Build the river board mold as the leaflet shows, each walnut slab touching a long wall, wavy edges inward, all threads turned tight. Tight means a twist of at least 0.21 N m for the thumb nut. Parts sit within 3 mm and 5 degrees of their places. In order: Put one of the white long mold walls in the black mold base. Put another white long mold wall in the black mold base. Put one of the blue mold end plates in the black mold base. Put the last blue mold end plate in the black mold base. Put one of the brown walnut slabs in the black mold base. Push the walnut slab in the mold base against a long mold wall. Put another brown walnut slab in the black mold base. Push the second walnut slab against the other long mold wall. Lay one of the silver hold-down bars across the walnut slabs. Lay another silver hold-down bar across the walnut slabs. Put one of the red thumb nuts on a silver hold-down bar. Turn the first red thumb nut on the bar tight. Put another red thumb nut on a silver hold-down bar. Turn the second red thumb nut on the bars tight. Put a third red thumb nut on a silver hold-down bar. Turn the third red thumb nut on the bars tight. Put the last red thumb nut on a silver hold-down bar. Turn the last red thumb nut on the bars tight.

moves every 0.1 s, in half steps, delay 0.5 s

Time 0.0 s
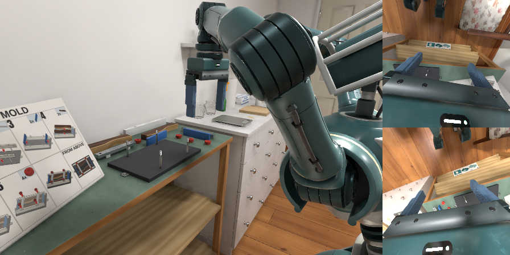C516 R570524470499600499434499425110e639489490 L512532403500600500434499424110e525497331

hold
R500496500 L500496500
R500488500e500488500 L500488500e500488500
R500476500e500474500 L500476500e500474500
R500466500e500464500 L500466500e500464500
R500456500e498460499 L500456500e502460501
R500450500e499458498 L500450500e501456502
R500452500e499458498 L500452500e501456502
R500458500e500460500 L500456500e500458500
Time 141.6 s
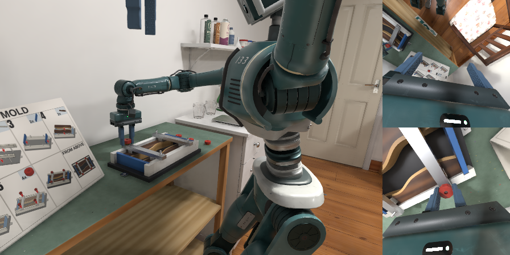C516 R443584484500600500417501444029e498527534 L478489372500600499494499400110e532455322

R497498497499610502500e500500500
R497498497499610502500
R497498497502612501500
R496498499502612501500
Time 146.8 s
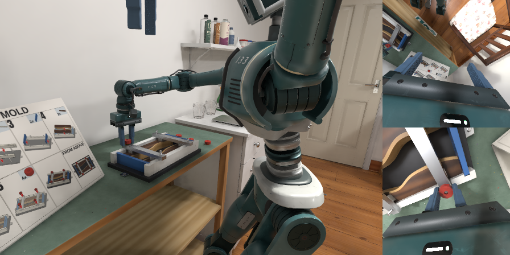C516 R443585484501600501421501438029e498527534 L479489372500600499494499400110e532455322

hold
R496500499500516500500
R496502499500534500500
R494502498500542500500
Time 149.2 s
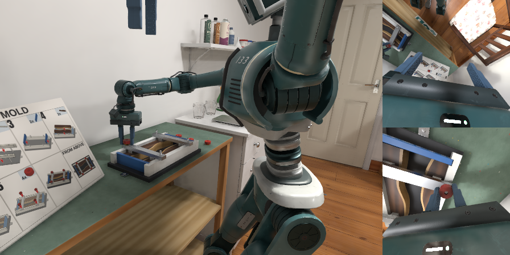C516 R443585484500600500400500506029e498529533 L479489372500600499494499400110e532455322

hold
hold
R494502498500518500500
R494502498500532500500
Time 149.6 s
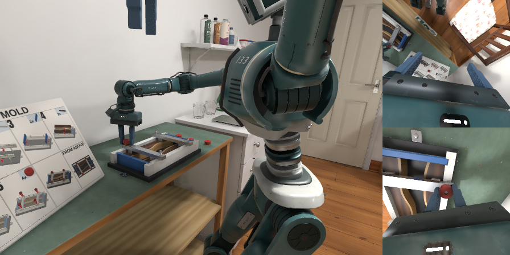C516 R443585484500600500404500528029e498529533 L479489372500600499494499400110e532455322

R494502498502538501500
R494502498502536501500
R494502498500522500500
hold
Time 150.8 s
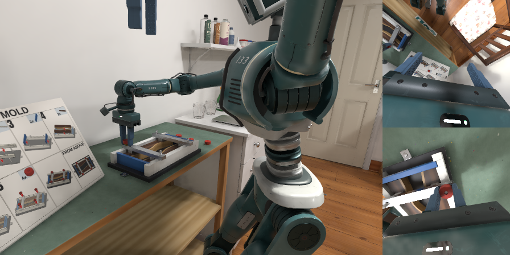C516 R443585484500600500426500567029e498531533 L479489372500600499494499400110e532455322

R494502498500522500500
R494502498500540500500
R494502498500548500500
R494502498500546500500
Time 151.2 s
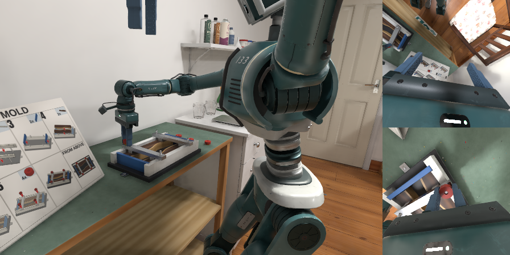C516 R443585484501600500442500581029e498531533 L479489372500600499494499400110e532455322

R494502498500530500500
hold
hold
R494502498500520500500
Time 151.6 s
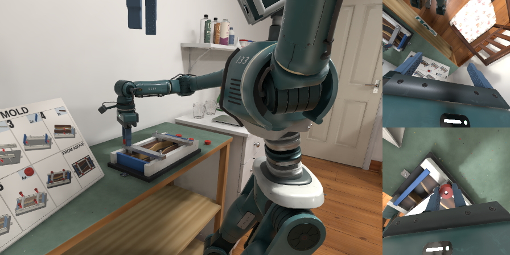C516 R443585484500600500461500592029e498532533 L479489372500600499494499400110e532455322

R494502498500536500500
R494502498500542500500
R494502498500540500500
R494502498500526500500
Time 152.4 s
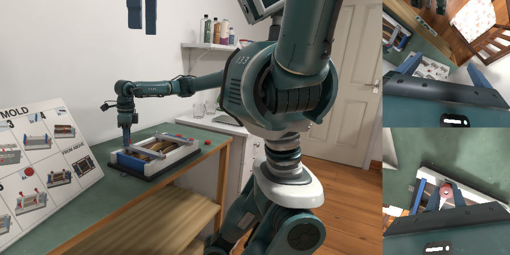C516 R443585484501600500500500600029e499533533 L479489372500600499494499400110e532455322

R494502498500554500500
R494502498500552500500
R494502498500534500500
hold
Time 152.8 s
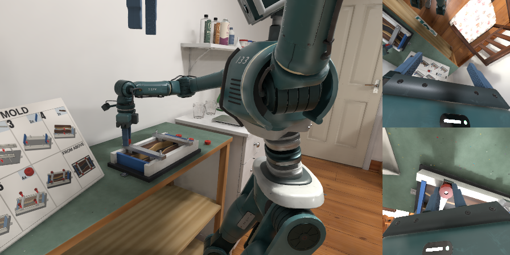C516 R443585484501600500509500600029e499533532 L479489372500600499494499400110e532455322

hold
R494502498500524500500
R494502498500546500500
R494500498500554500500
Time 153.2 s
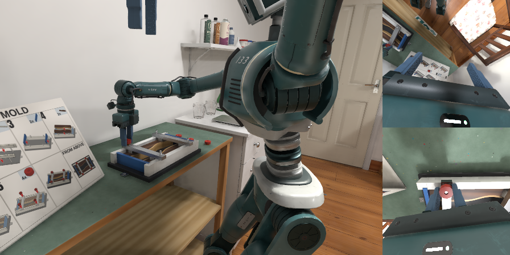C516 R443585484501600500541499591029e499534532 L479489371500600499494499400110e532455322

R494500498500550500500
R494500498500532500500
hold
hold
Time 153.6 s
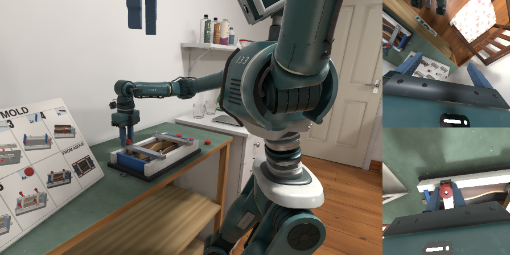C516 R443585484501600500556499583029e499535532 L479489371500600499494499400110e532455322

R498500499500500500500
hold
hold
hold
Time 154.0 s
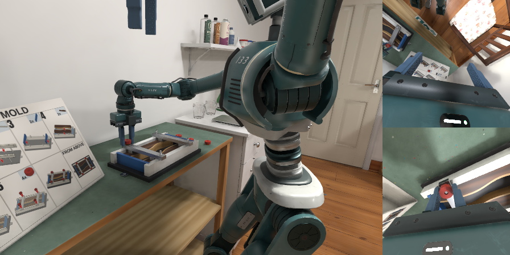C516 R443585484501600500573499568029e499536532 L479489372500600499494499400110e532455322

R500500500
hold
hold
hold
R500500500500500500514
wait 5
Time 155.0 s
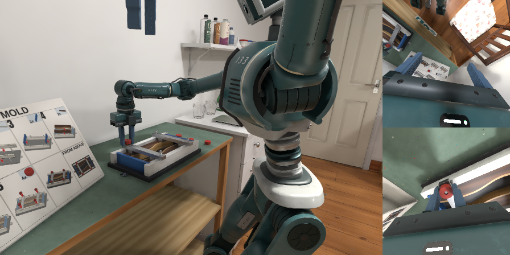C516 R443585484501600500573499569029e499536532 L478489371500600499494499400110e532455322

R498500499500502500476
R498500499500504500500
R498500499
hold
hold
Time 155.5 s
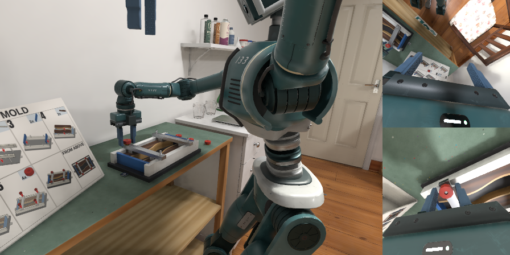C516 R443585484501600500573499569043e499536532 L479489371500600499494499400110e532455322

hold
hold
R498500499502516501500
R498500499502534501500
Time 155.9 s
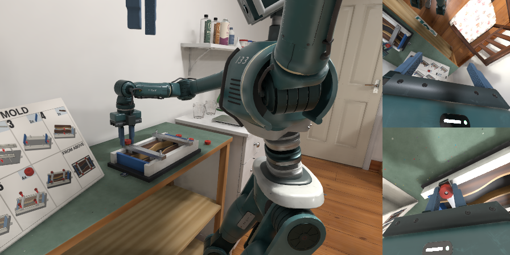C516 R443585484501600500574499567029e499536532 L479489371500600499494499400110e532455322

R498500499500540500500
R498500499500536500500
R498500499500524500500
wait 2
R500500500500500500500
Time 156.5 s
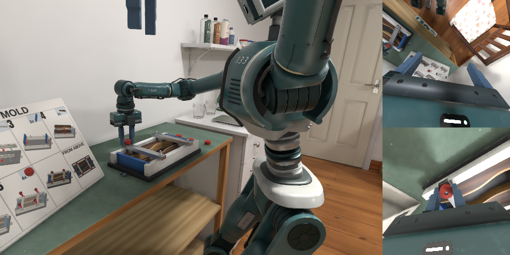C516 R443585484501600500583499555029e499537532 L479489371500600499494499400110e532455322

hold
hold
hold
R500500500500500500514
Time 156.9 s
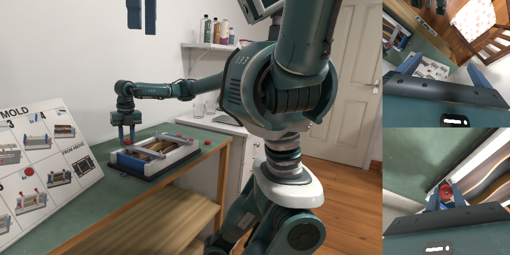C516 R443585484501600500590499544029e499537532 L479489371500600499494499400110e532455322

hold
hold
hold
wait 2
R498484499500502500500
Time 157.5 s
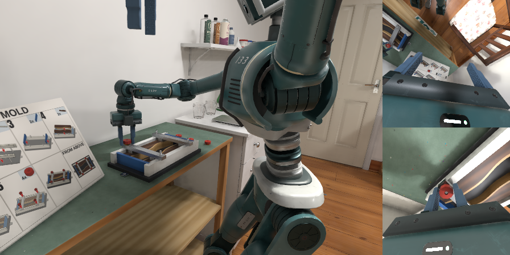C516 R443585484501600500590499544037e499537532 L479489371500600499494499400110e532455322

R498466499
R499458498
R498462499
R500476500
hold
R500500500
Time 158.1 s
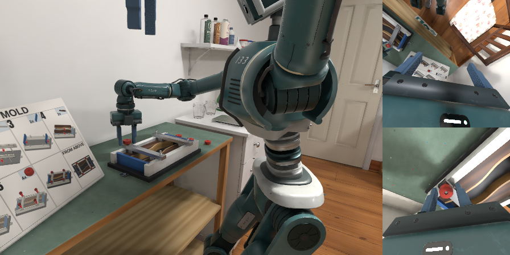C516 R443583484501600500590499543043e499536532 L478489371500600499494499400110e532455322

hold
B499500499
B494503490
B484507473
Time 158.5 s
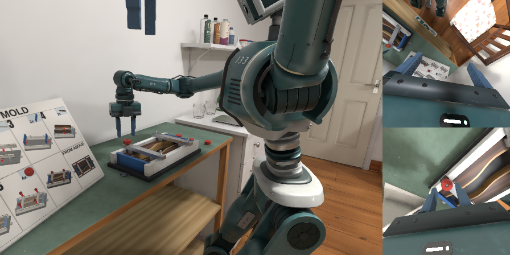C516 R443576483501600500590499543043e498533532 L478489371500600499494499400110e532455322

B473512455
B466516444
B464517441
B467516445
B474513456
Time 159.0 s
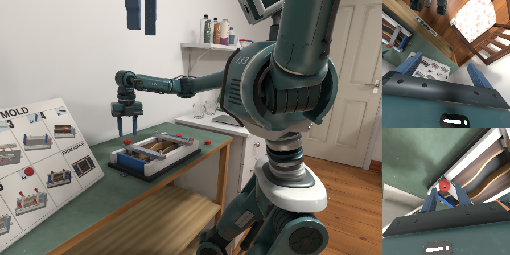C516 R446576485501600500591499541043e500533532 L478489373500600499491499400110e532455322

B484508472
R498502499500500500500
hold
hold
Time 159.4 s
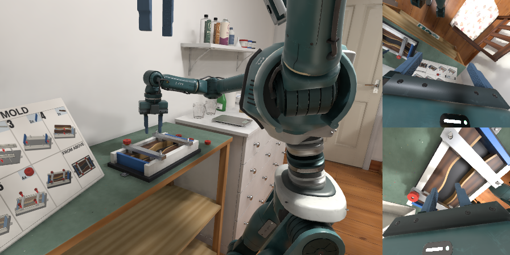C516 R474576497501600500597499523043e538533533 L486489380500600499473499404110e528454321

hold
hold
hold
hold
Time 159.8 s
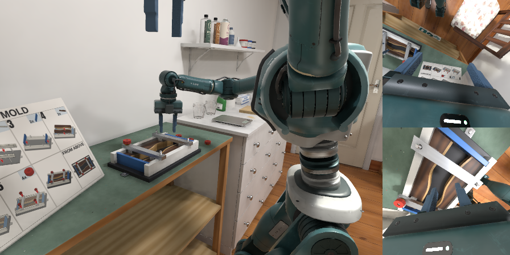C516 R482576499500600500598500518043e548533532 L488489382500600499468499405110e527454320

R510494507500486500500
R522488517500468500500
R539484531500448500500
R553482539500428500500
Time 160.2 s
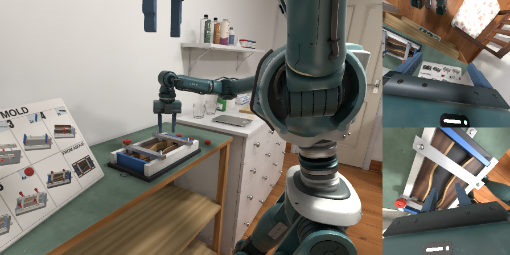C516 R481576500500600500598500518043e547533532 L487489382500600499468499405110e526455321

R561486546500416500500
R564494549500412500500
R564506549500410500500
R564516549499410498500
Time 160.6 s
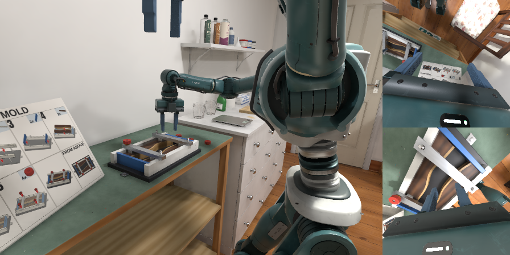C516 R486574503500600500591500541043e552532536 L487489382500600499468499405110e527455321

R566526550501410498500
R567538548500410500500
R564552549498410499500
R562560549498412499500
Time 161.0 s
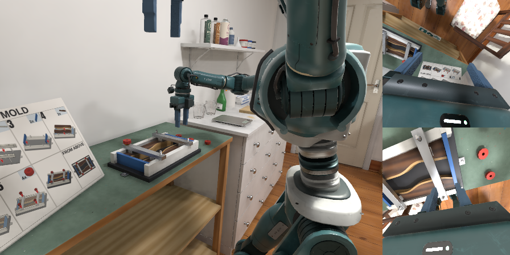C516 R498572513500600500555500584043e563529543 L487489382500600499468499405110e527455321

R558564543500420500500
R548560536500432500500
R534546525500452500500
R522530515500470500500
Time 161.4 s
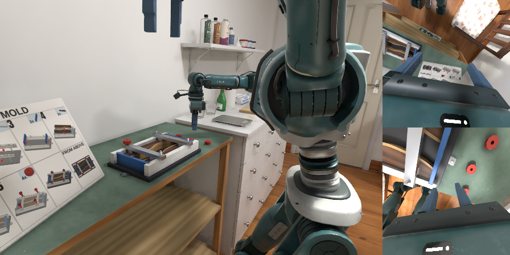C516 R513579524500600500489500599043e581526548 L487489382500600500468499405110e526455321

R510514507500484500500
R503504503
hold
hold
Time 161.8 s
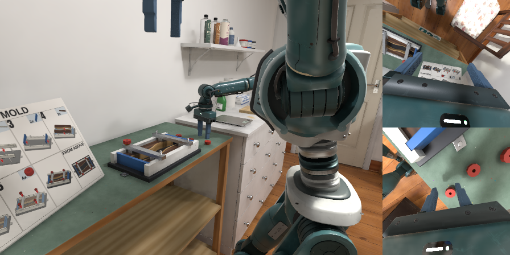C516 R524592533501600500438501578043e594524550 L487489382500600499468499405110e527455321

hold
hold
hold
R498500499
hold
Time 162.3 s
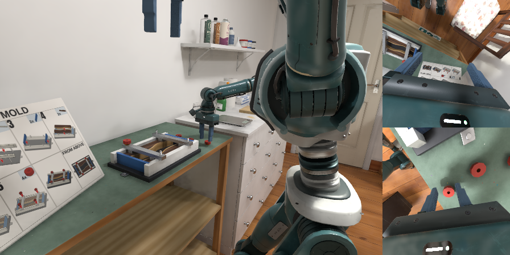C516 R526595534501600500430501571043e597524550 L487489382500600499468499405110e527455321

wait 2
R506502508
R514506517
R517518520500502500500
R514528515
R508530509
R503524503
R500514500
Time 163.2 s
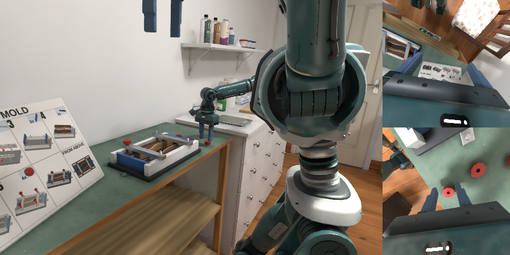C516 R527595535501600500430501571043e597524550 L487489382500600499468499405110e527455321

hold
hold
hold
R501500498500500500460
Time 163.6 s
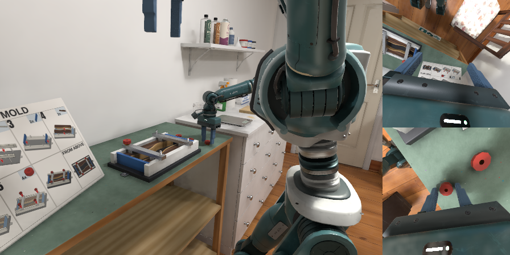C516 R529600538501600500431501572043e599523550 L487489382500600499468499405110e527455321

R500500500500500500460
R500500500500500500460
hold
hold
hold
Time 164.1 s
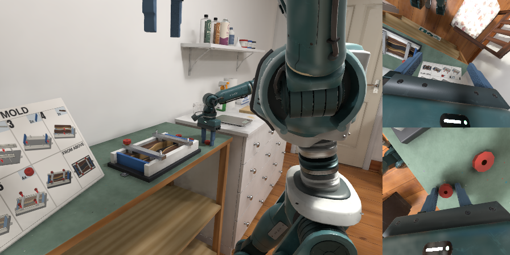C516 R529602538501600500431501572043e599524549 L487489382500600499468499405110e527455321

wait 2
R498482499
R497464497500494500500
R488446484500468500500
R480436469500440500500
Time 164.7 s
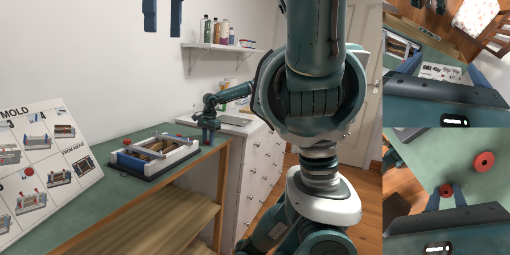C516 R529602538501600500431501572031e599524549 L487489382500600499468499405110e527455321

R473436458500420500500
R469442453500410500500
R467448450500406500500e458500502
R468454448500406500500
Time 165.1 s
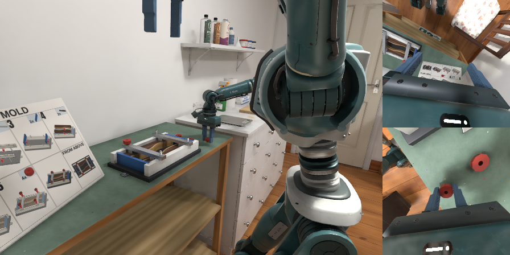C516 R529597537501600500427501569031e600523550 L487489382500600499468499405110e527455321

R468462448500404500500
R467468450498404499500
R467476450498404499500
R468482448500406500500
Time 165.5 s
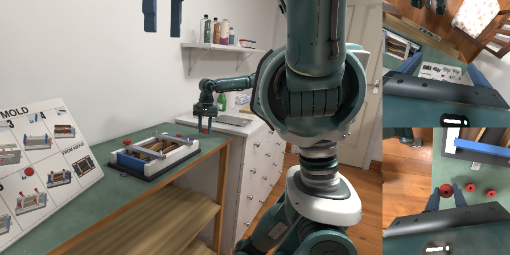C516 R522582526500600500400500504031e592523550 L487489382500600499468499405110e527454321

R468486448499406502500
R467490450500406500500
R467494450500404500500
R469496451500408500500
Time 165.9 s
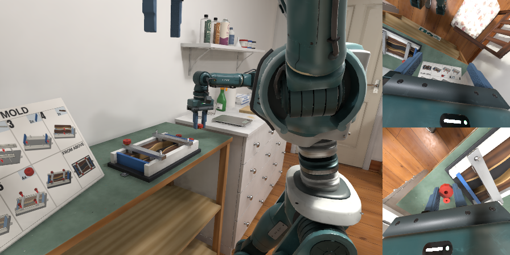C516 R515574515501600500423501436031e581525549 L487489382500600499468499405110e526454320

R475498459499426502500
R482500471499446502500
R491500487500470500500
R497500495
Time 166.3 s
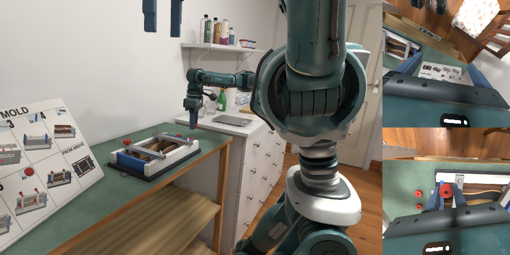C516 R508572503501600500486500401031e568526545 L487489382500600499468499405110e526454320

hold
hold
hold
hold
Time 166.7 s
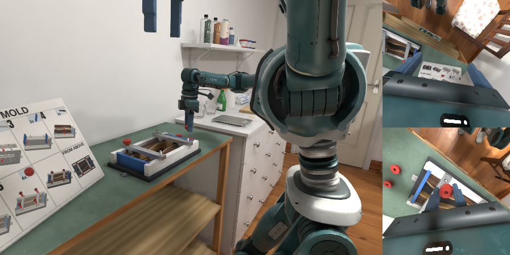C516 R504572497500600500527500404031e562527543 L487489382500600499468499405110e526454320

hold
R499512502
R501524504498500499500
R500532506
R501534504
R499528502
R500520500
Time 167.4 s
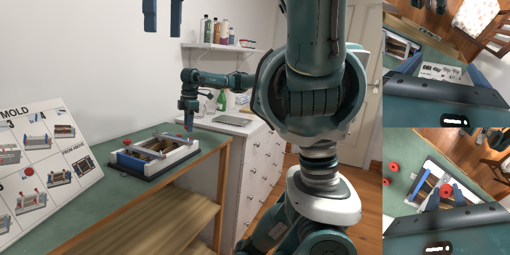C516 R504572497500600500528500404031e561527542 L487489382500600499468499405110e526454320

R500510500
hold
hold
R500506500
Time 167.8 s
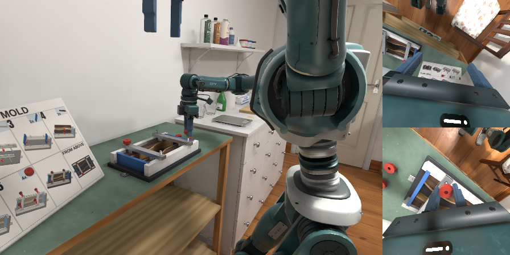C516 R504578498501600499528499404031e563529542 L487489382500600499468499405110e526454320

R500512500
R500512500
R500508500500506500500
R500504500501546498500e496500499
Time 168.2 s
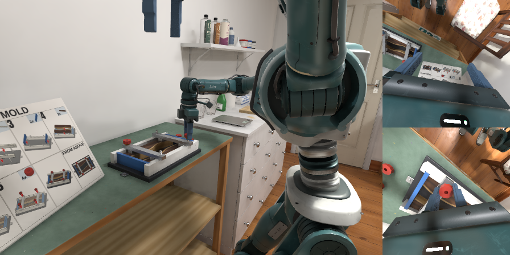C516 R504581498501600500528499404031e563530542 L487489382500600499468499405110e526454320

R500502500501590498500
R500502500501608498500
R500502500499612498500
R500502500501612498500
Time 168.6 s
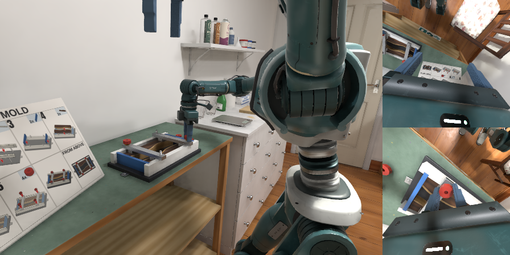C516 R504583498501600500526500404031e563531542 L487489382500600499468499405110e526454320

R500502500501612498500
R498502499501610498500
R498500499501610498500
R498500499501612498500
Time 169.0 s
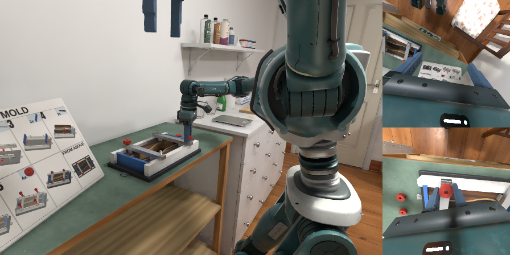C516 R504583498501600499463500407031e563532542 L487489382500600499468499405110e527455321

R498500499501612498500
R498500499501612498500
R496500499499612498500
R496500499499612498500
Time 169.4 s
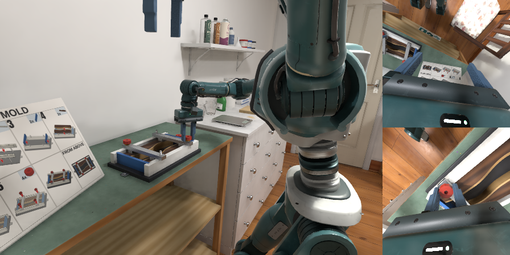C516 R504583498501600499403500476031e564535541 L487489382500600499468499405110e527455321

R496500499499612498500
R496500499499612498500
R496500501501610498500
R496500501500610500500
